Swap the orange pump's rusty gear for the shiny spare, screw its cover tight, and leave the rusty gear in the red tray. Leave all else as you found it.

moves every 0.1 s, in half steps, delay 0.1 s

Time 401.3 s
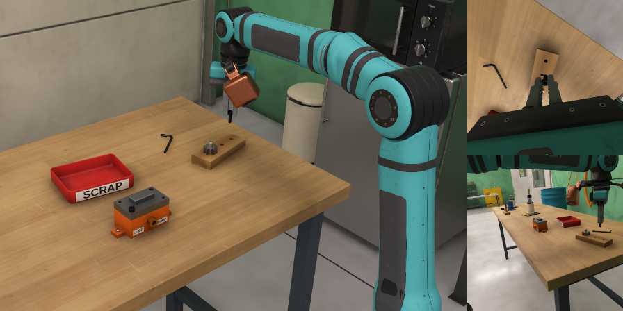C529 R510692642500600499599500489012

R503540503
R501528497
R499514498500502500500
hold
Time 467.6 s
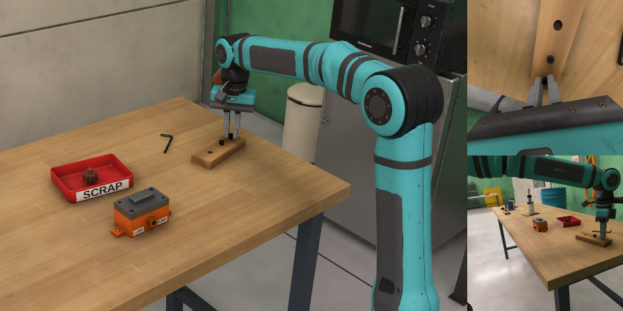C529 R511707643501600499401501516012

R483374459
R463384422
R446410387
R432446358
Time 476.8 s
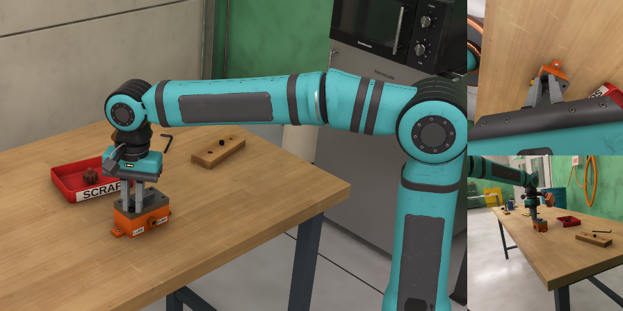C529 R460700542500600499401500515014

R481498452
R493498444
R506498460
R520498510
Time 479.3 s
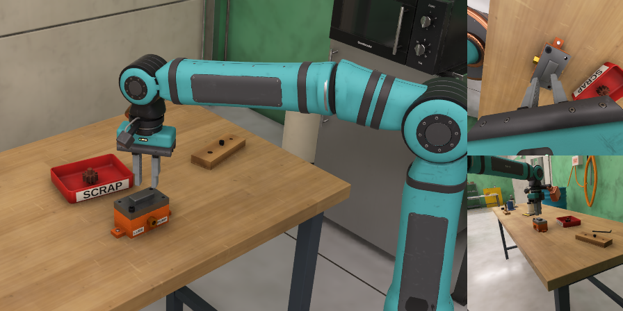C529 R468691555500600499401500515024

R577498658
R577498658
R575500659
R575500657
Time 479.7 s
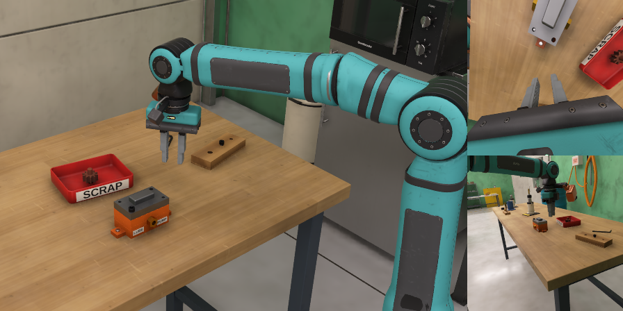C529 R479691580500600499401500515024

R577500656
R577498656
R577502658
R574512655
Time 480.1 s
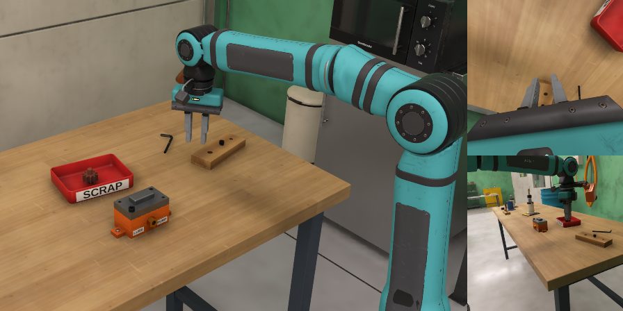C529 R491691605500600499401500516024

R568530642
R559548620
R541558584
R526560548
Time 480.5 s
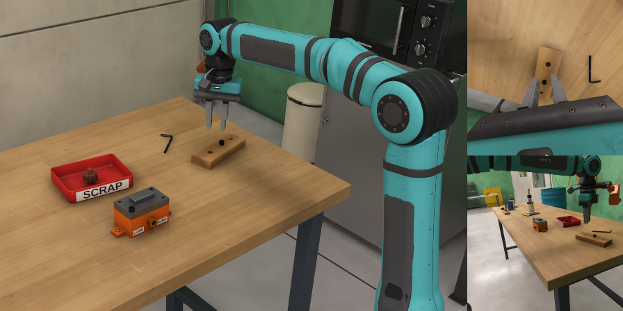C529 R502695628500600499401500516024

R510548520
R504536505
R502520499
hold
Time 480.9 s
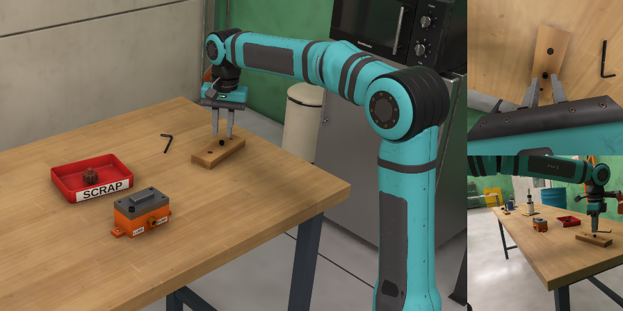C529 R505703635500600500401500515024

hold
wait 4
R499496496
hold
hold
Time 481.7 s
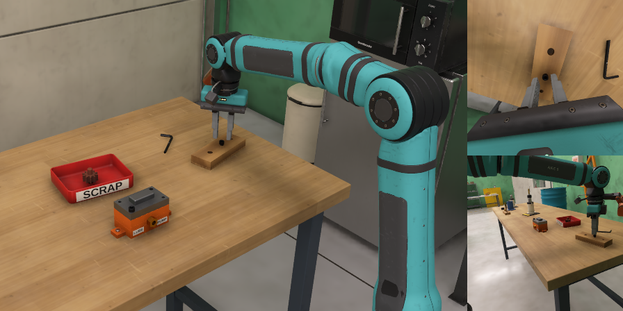C529 R505705635500600500401500515024

hold
hold
R501506496
R501516496
R499522496
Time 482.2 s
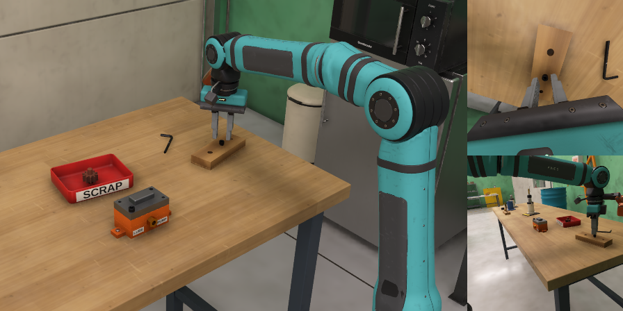C529 R505705634500600500401500515024

R499518498
hold
R501504497
hold
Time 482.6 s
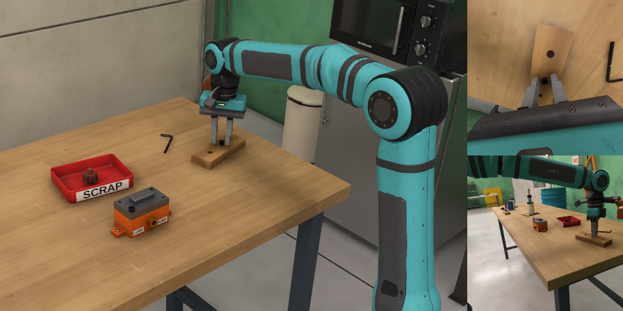C529 R505708634500600500401500515024

hold
hold
hold
R501496497500500500476
hold
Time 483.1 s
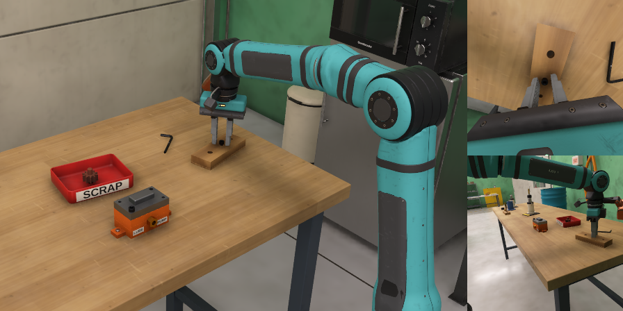C529 R505709634500600500401500515024

hold
hold
R501484497
R501458497
R497422490
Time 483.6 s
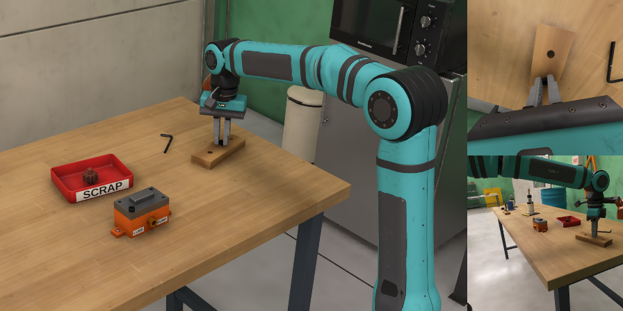C529 R505708634500600500401500515011

R490388476
R475378447
R457392411
R441426380
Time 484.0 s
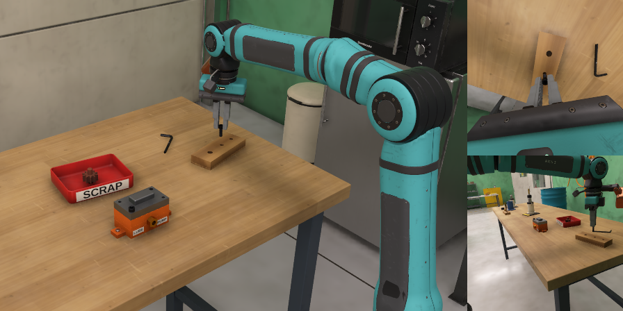C529 R504694631500600500401500516011

R430456358
R425480349
R425492348
R424498346
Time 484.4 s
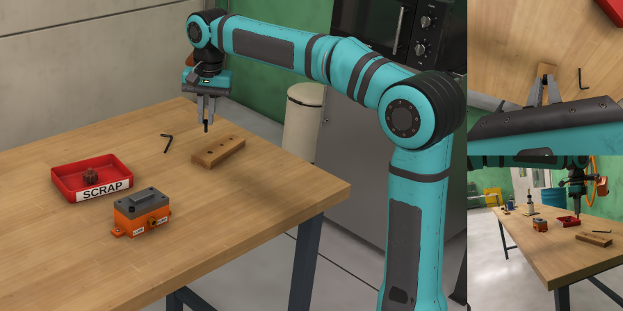C529 R493685611501600500401501515011

R424500346
R422500346
R422502346
R427506355
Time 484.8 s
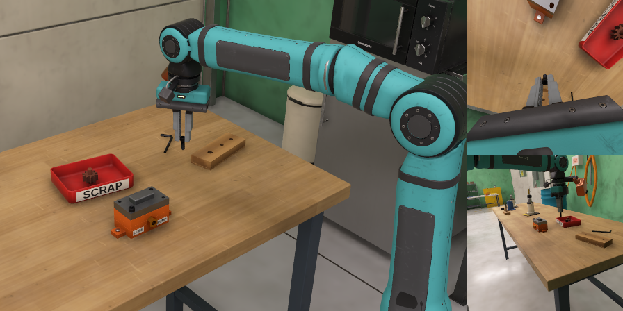C529 R481684587501600501401501515011

R436512371
R452520400
R468528432
R482530462
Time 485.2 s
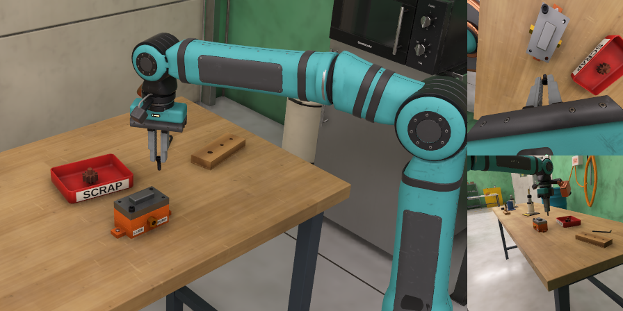C529 R470686566501600501401501515011

R492528482
R498518492
hold
R502502499
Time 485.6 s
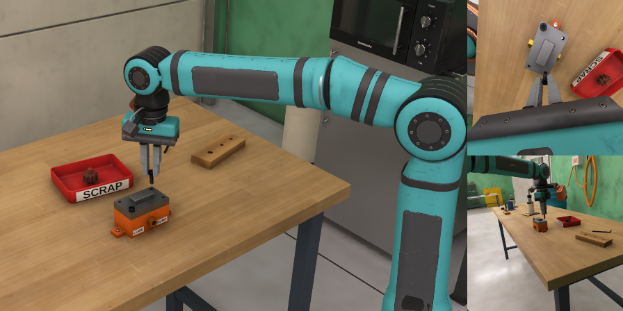C529 R467691561501600500401501515011

hold
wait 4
R503498501
hold
hold
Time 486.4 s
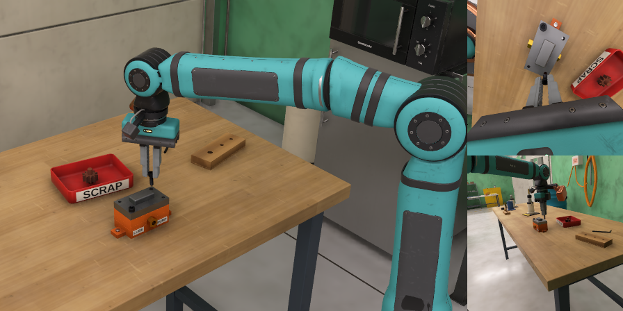C529 R467691561500600500401500515011

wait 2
R502504499
R503508501
R503512501
R503512501
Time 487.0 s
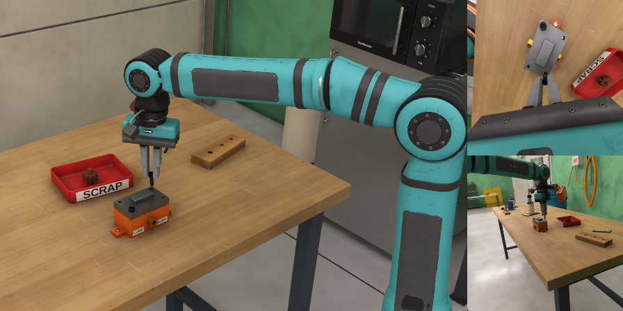C529 R468692562500600500401500515011

R502512499
R502512499
R502514499
R502498499
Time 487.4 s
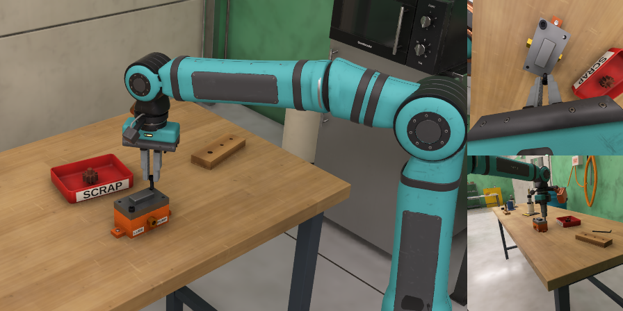C529 R468694562500600500401500515011

hold
hold
hold
hold
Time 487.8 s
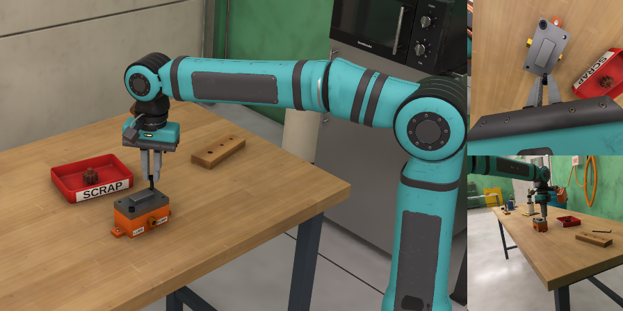C529 R468694562500600500401501515011

hold
hold
R502500499
hold
R502502499
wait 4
R501502497
R500502500
R501502502
R503502501
R504502501
R506502498
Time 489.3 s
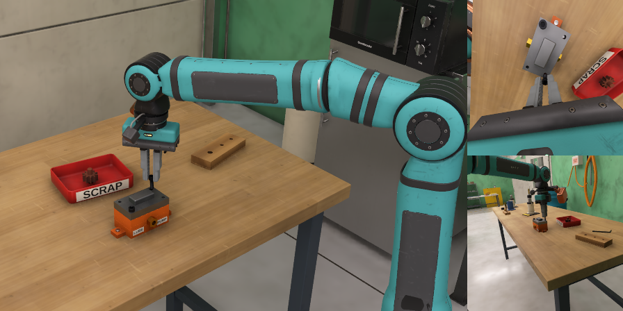C529 R468694562500600500401501515011

R503502497
R503502495
hold
R499502496
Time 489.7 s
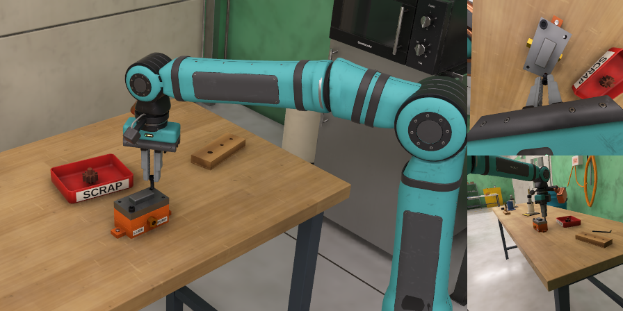C529 R468694562500600500401500515011

hold
R496502499
hold
R501502502
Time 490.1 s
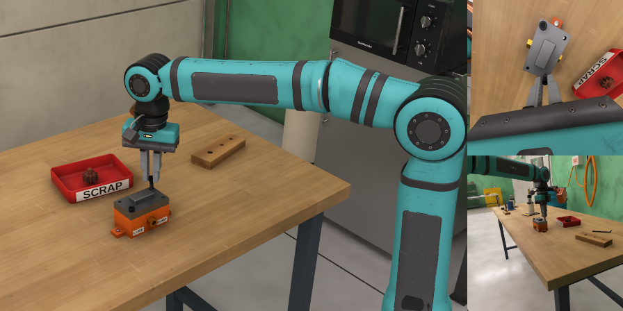C529 R467694561501600500401501515011

R504498501
R506500500
R504502499
R502504499
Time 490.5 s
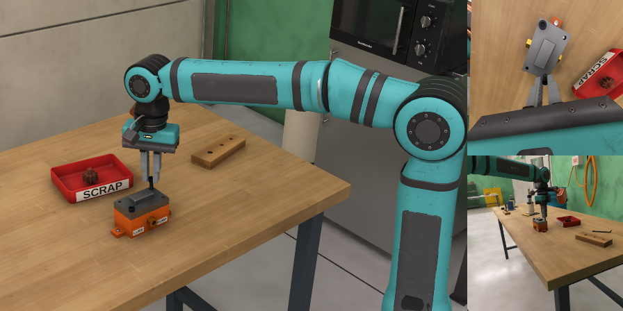C529 R467695562500600500401500515011

R502504499
R502504499
R502504499
R502504499
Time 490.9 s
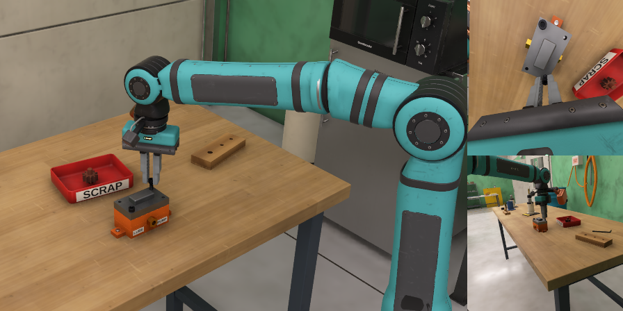C529 R467696562500600500401500515011

R502504499
R502504499
R502504499
R502504499
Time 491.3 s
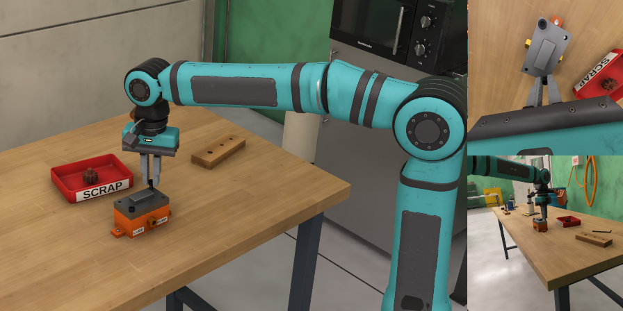C529 R467697562500600500401500515011

R502504499
R502504499
R502504499
R502504499
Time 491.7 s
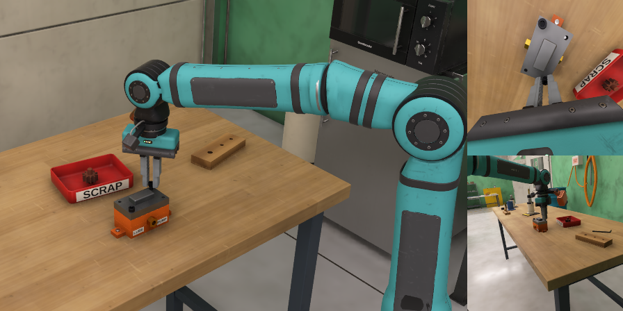C529 R467698562500600500401500515011

R502504499
hold
R502506499
hold
R502504499
R502502499
hold
R502498499
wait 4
R502506499501500502510
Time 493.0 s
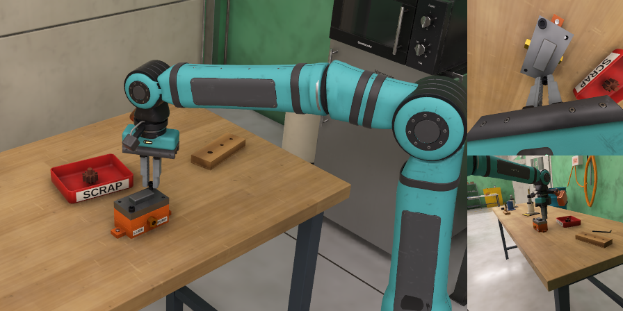C529 R467698562500600500401500515011

R503512501
R497512509
R491506511
R487500492
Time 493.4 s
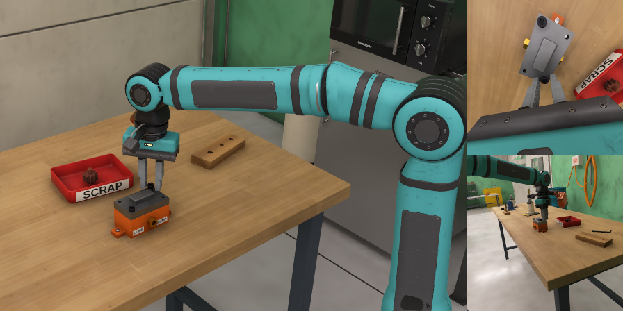C529 R467700562500600500401500515021

R489498466500500500492
R502498460
R517498474
R526498515
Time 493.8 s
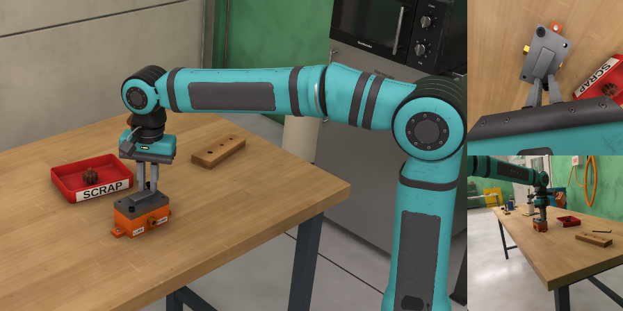C529 R466700559500600500401500516014

R527498546
R513498555
R499498536
R486496490
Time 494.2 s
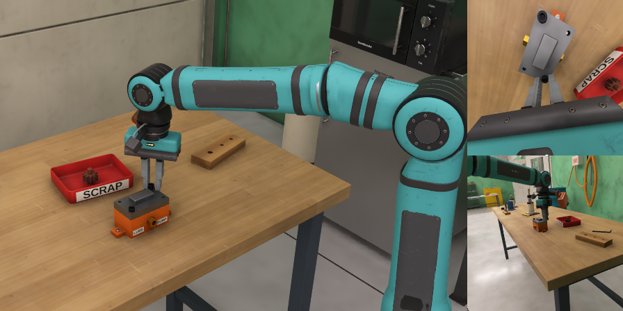C529 R468700564499600500401499515014

R480496450
R491498444
R505498463
R518498511
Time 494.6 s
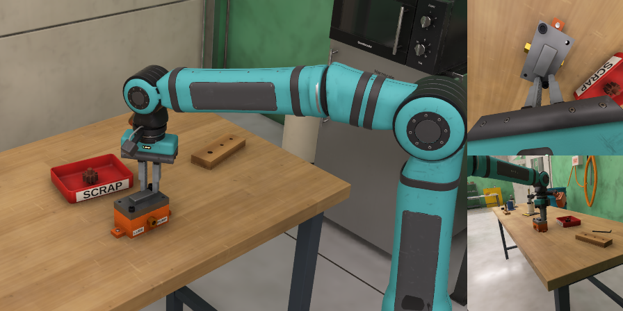C529 R467700559500600500401500515014

R526498548
R513498555
R499498536
R486496488
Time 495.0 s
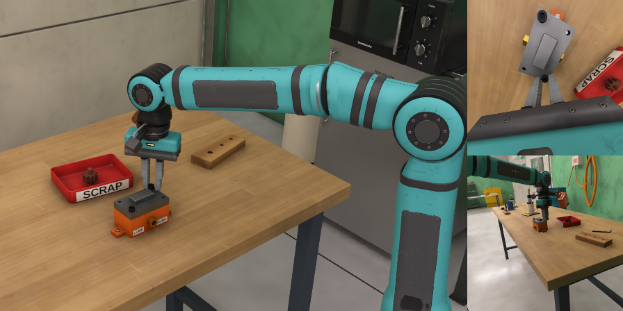C529 R468700564499600500401499515014

R480496450
R493498444
R505498463
R518498511
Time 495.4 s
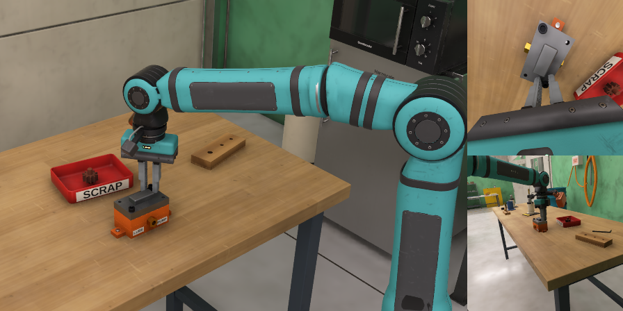C529 R467700559500600500401500515014

R524498549
R513498555
R498498534
R486496488
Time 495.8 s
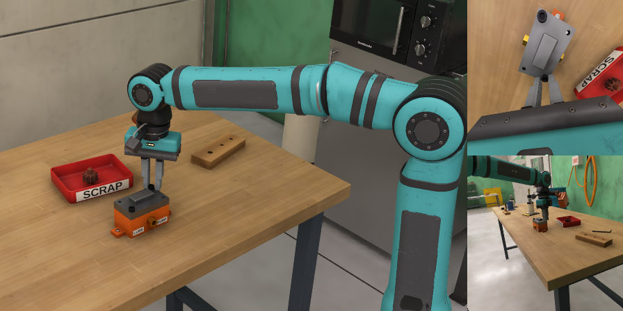C529 R468700564499600500401499515014

R480496450
R491498444
R505498463
R518496511
